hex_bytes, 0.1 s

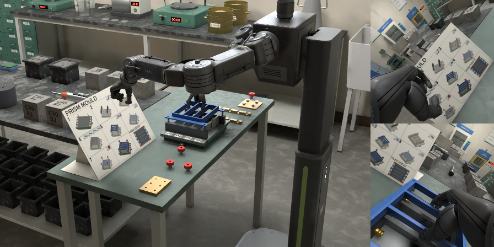R 40 891 2134, -11 97 -21, -87 0 49, 48, tips 12 9 105, 20 70 106, 5 70 105, -8 36 47, -18 36 43. L -240 735 1827, 0 100 1, 72 0 -69, 11, tips 14 -23 91, 14 -56 92, 6 -37 62, -8 -34 56, -18 -33 50. Base. Camera 1815, 0 41 91, 100 1 0

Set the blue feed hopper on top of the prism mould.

7FA80081980080080095F800800800800800800800800800800800800800800800800800800800800800DC8800800800800800800800800800800800800800800800800800800
